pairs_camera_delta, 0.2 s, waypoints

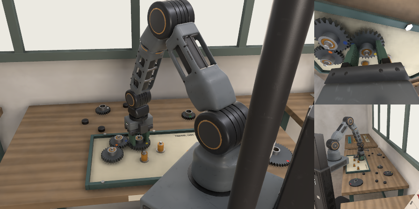R -70 133 1090, -2 86 51, 87 -24 42, 45. Base. Camera 710, 2 -86 -51

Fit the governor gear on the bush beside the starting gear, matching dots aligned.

position x=+0 y=-14 z=-8 rotation rx=-0.2 ry=-0.2 rz=-0.4 | base forward=+0 left=+0 turn_left=+0.0
